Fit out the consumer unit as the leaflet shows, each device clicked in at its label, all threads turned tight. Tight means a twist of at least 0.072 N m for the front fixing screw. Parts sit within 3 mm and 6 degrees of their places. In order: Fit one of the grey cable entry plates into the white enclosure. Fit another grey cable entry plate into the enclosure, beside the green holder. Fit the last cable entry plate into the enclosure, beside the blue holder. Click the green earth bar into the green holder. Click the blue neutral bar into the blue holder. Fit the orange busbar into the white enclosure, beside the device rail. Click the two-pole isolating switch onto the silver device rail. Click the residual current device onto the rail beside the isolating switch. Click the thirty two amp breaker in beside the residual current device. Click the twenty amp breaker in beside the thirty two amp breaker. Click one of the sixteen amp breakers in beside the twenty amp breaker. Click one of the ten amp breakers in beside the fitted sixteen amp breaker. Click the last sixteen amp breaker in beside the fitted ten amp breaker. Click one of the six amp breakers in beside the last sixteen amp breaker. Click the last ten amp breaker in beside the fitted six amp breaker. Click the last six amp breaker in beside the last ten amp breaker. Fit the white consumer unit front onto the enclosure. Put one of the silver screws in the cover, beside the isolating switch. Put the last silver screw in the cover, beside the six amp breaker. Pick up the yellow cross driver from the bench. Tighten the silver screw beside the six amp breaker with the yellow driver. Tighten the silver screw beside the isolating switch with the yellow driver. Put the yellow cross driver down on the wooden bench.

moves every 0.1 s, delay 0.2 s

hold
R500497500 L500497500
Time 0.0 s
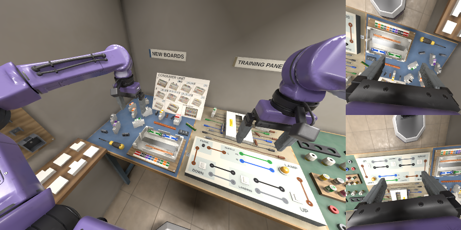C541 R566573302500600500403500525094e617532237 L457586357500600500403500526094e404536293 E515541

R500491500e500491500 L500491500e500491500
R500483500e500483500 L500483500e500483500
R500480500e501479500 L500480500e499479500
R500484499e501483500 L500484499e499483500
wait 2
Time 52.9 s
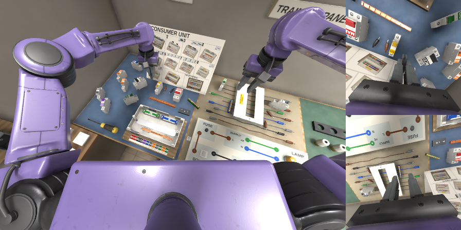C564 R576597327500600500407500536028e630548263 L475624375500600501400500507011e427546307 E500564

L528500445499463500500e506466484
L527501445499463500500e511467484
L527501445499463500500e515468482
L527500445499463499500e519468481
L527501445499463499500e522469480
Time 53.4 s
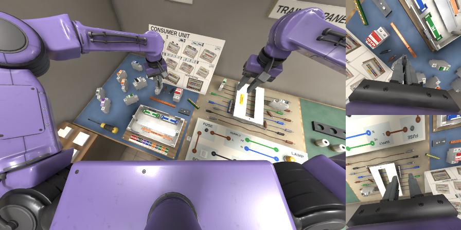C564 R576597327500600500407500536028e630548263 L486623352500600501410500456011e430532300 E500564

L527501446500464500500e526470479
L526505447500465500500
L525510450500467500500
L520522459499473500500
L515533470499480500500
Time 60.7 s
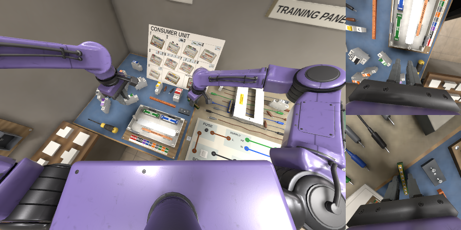C564 R535654345500600500426500433022e600565304 L449612323500600500464500407018e404515266 E500564

R500500500
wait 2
R500487500e503497498 L495499511
R500473500e505491496 L490499524
R499453500 L483500542
R495441499500499500500 L479501554
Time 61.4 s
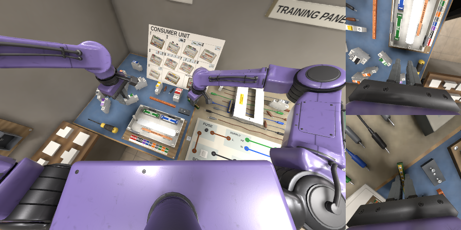C564 R535651345500600500426500433012e601564304 L448612326500600500464500407018e404516268 E500564

R482437494500496500500e495468496 L477501560
R465441488500492500500e483471502 L478500558
R447459482500488499500e468479511 L481500547
R434477478499485499500e455487517 L486500534
R427492475499484500500e447494520 L491500520
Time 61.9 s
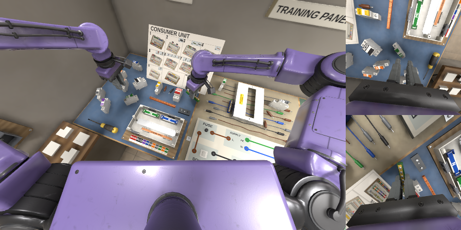C564 R526628342499600501430500428012e598552303 L440612348500600499464499407018e406522280 E500564

R424497475500484501500e443498518
R425499474500484501500e441501515 L499499503
R425500475501483501500e438504512
R427504475500484501500e436509509
R430511477500485501500e439513505
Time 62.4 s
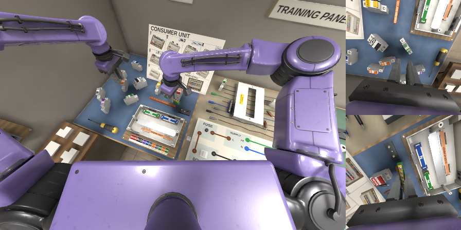C564 R496626332500600500449500414012e574551310 L438612353500600500464500407018e407524282 E500564

R443524481500488501500e448519503
R459535486501491501500e460524502
R477538492501494501500e476524502
R490533497e487520502
R498521500e495514502
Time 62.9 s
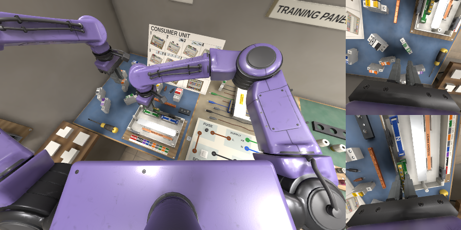C564 R474635324500600500464500407012e554558311 L438612353500600500464500407018e407524282 E500564

Re499506501
hold
R500500500
hold
hold
hold
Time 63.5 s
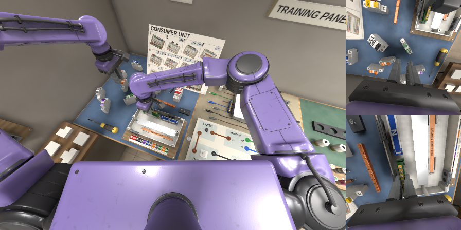C564 R473641324499600500465500406012e553561312 L438612353500600500464500407018e407524282 E500564

R500501500
R500503500
R500505500499501499500
R500506500
R500507500
R500507500500500500500
R500507500
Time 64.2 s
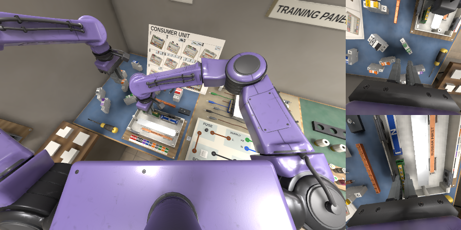C564 R473642324500600499464500407012e552562312 L438612353500600500464500407018e407524282 E500564

R500506500
R500506500
R500507500
R501509500
R501511500
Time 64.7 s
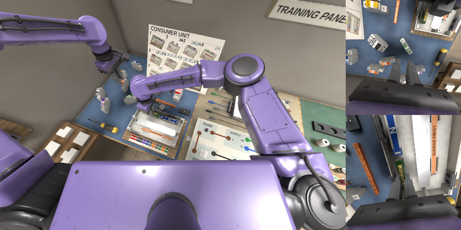C564 R473644325500600500464500407012e551563312 L437612353500600500464500407018e406524283 E500564

R501514500
R501516500
R500517500
R500501501
hold
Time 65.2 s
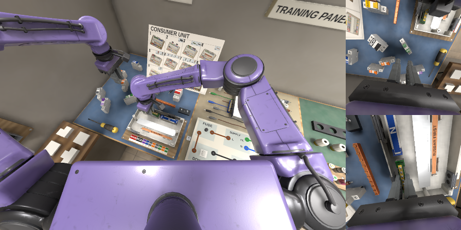C564 R472645325500600500464500407012e551563313 L437612353500600500464500407018e406524284 E500564

hold
R500501500500500500500
hold
hold
R500500500
